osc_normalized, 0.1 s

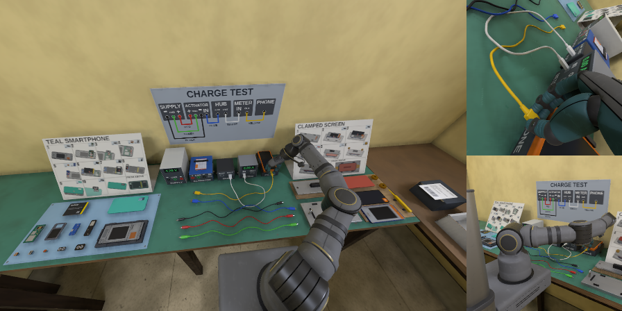R 532 -108 49, 4 0 -100, -1 100 0, 7, tips 17 30 104, 21 50 105, 8 49 105. Base. Head -6 44. Camera 20 150 690, 72 -7 -69, -10 -99 0

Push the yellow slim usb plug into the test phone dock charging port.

[0.000, 0.000, 0.000, 0.000, 0.000, 0.000, 1.00, 0.000, 0.000, 0.000, 0.000, 0.000, 0.000, 0.000, 0.000, 0.000, 0.000, 0.000, 0.000, 0.000, 0.000]
